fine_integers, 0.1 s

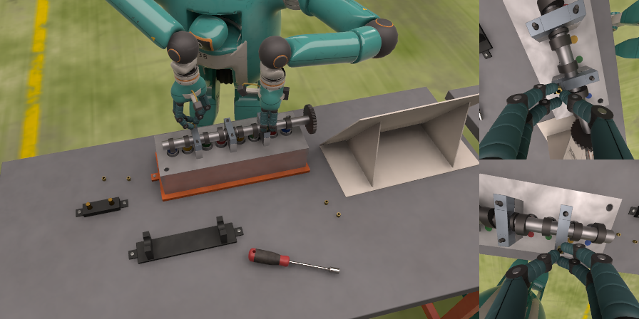R 447 -15 174, 0 0 -100, 52 -85 0, 0, tips 0 -8 144, 12 11 147, -12 3 145. L 440 188 173, -1 -1 -100, -100 4 1, 0, tips 0 9 145, 12 -10 147, -12 -2 144. Base. Camera 1212 205 991, -62 -8 -78, -11 99 -1
44700,-1464,17359,30220,8552,52,0,0,-767,14443,1152,1062,14696,-1151,330,14451,44038,18834,17273,21668,-22564,46,0,0,911,14498,1152,-977,14702,-1151,-219,14440,0,0,0

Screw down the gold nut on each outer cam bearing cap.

44664,-1100,17353,31390,777,28,0,0,-285,14193,1151,107,14309,-1152,299,14453,44357,18769,17298,15329,-27344,43,0,0,264,14224,1152,-49,14321,-1152,-213,14384,13,13,-2
